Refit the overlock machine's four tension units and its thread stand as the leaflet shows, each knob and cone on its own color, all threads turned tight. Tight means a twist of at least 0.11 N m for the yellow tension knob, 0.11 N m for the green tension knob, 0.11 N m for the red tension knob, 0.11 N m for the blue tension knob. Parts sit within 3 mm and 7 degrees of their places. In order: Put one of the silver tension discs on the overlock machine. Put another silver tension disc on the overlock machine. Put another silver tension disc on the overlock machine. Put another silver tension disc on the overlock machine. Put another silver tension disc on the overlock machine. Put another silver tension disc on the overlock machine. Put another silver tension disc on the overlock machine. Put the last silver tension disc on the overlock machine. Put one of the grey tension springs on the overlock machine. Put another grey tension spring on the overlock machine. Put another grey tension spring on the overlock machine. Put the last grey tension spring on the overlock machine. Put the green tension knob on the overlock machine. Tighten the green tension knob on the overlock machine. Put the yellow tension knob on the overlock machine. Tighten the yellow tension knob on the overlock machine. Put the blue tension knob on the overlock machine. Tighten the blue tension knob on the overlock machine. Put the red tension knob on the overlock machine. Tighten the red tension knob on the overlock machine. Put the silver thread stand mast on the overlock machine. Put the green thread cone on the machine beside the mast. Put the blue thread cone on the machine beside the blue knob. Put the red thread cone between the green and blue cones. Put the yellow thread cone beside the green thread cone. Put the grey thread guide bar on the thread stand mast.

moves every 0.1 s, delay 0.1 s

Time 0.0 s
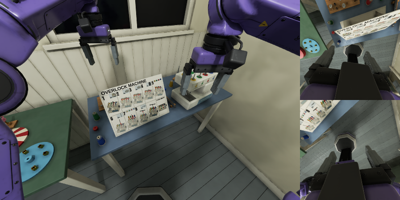C543 R542554318500600500600500503094e605527270 L453547358500600500600500503094e439521280

hold
R500498500 L500498500
R500493500e500493500 L500493500e500493500
R500485500e500485500 L500485500e500485500
R500477500e500477500 L500477500e500477500
R500470499e499472499 L500469499e501475502
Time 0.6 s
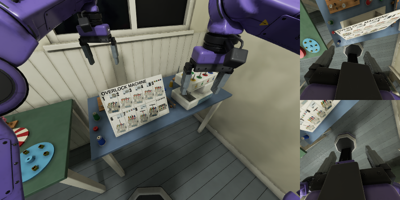C543 R542553318500600500600500503094e605526270 L453546358500600500600500503094e439520280

R500467499e498470498 L500467499e502475503
R500468500e498471499 L500468500e502475502
R500471500e499472500 L500472500e501474501
R500473500e500473500 L500473501e500473500
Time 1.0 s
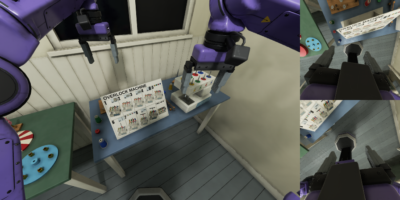C543 R542552318500600500600500503094e604525270 L453545357500600500600500503094e440520281

R500472500e500472500 L500473500e500473500
R500473500e500473500 L500473500e500473500
R500474500e500474500 L500474500e499473500
R500474500e500473500 L500473500e500473500
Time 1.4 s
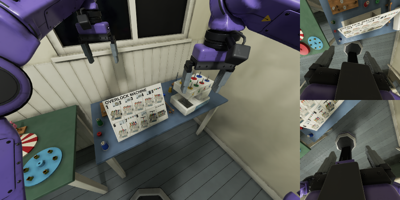C543 R542552318500600500600500503094e604525270 L453545358500600500600500503094e440520281

R500474500e501473500 L500474500e499472499
R500474500e501473500 L500474500e500471499
R500478499e503475502 L500478500e498470497
R500484499e503482502 L500484500e498476497
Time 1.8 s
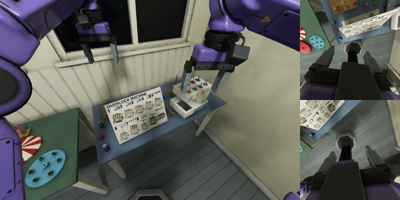C543 R542552318500600500600500503094e604525270 L453545358500600500600500503094e439520281

hold
L500497500
hold
hold
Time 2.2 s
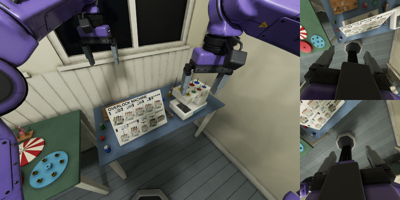C543 R542554318500600500600500503094e605528271 L453547358500600500600500503094e439521280

hold
hold
B500500498
B501500490
B503500477
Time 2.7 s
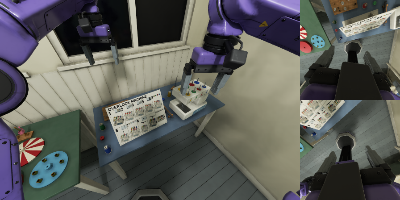C543 R542554318500600500600500503094e605527271 L453547358500600500600500503094e439521280

B505500461
L503500501 B506500448
B507500437
R503500500 B508499428
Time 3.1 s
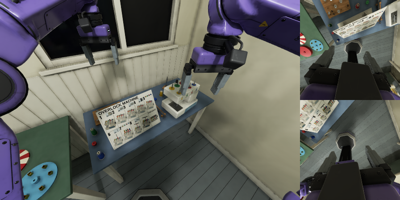C543 R542554318500600500600500503094e605527270 L453547358500600500600500503094e439521280

L502499499 B509499422
B510499419
B510499420
B510499422
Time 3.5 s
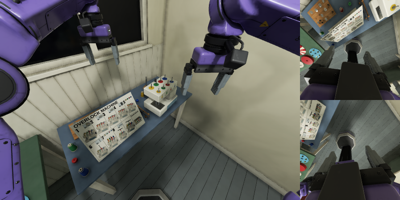C543 R542554318500600500600500503094e605527270 L454547358500600500600500503094e439521280

L500500500 B509499427
B508500434
L499500499 B506500445
B505500457
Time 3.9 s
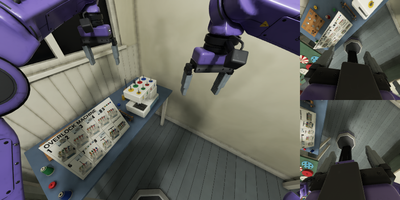C543 R542554318500600500600500503094e605527270 L454547358500600500600500503094e439521280

R498499499 L497499499 B503500471
B502500486
R497500500 L496500499 B506500499
L497500499 B517500508
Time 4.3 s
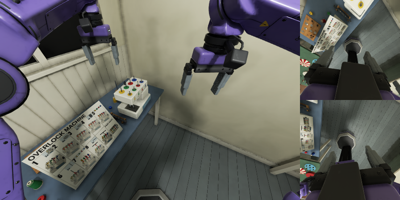C543 R542554318500600500600500503094e605527271 L453546358500600500600500503094e439521281

B531500515
B545501521
B555501527
R499502506 B563502529
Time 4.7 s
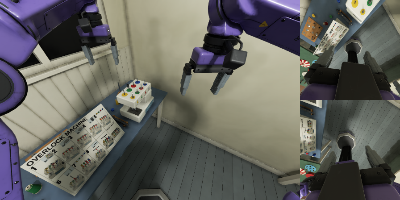C543 R542554318500600500600500503094e605527271 L453546358500600500600500503094e439521281

R498500502 B567502530
L498499498 B568502531
B564502528
B556501525
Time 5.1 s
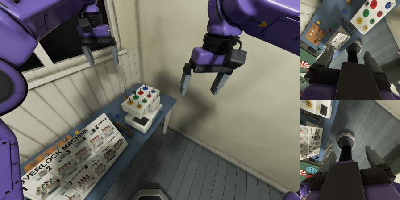C543 R541554318500600500600500503094e605527270 L453547357500600500600500503094e439521280

B546501520
B534501515
R501498495 L502497495 B519500510
hold
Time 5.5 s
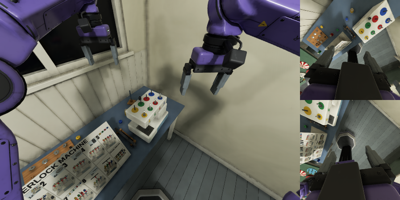C543 R541554318500600499600500503094e605527269 L453547357500600499600500503094e439521279

hold
hold
hold
L499502503
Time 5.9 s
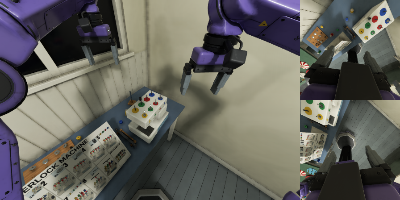C542 R541554318500600500600500503094e605527271 L453546358500600500600500503094e439521281

hold
hold
hold
hold
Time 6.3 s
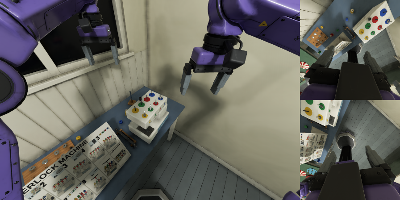C543 R542554318500600500600500503094e605527271 L453547358500600500600500503094e439521280

hold
hold
L491507498500495500460
L481515494500490500460
